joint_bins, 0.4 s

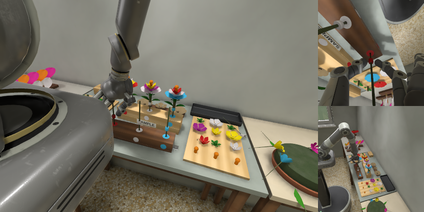R joints 28 40 34 134 -52 11 -101, 451 92 103, 9 24 -97, -82 57 7, 20, tips 0 -23 176, 30 119 162, 0 21 179, -30 117 163. Torso joints 842. Base. Camera -23 -204 451, 85 19 -49, 27 -96 8

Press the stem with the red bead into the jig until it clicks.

110 130 137 104 130 201 109 33 128 128 128 128 129 127 128 128 128 128 131 126 128 128 128 128
